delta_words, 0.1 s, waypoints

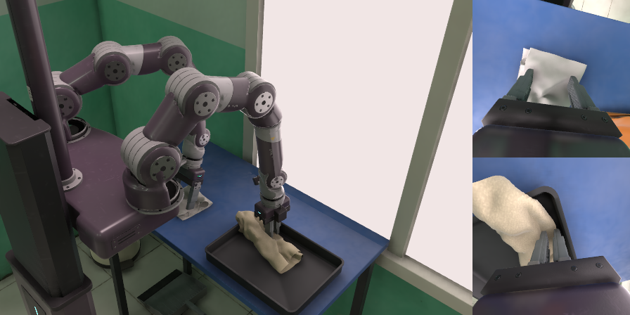R 121 1020 1075, 5 100 7, 80 -8 60, 13. L -159 1020 1211, -23 94 -25, -73 0 68, 69. Base. Camera 1041, 1 58 82, 100 -1 0

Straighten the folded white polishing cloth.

R right 0 L left 17 up 3 near 10 tipaway 0 B500500500
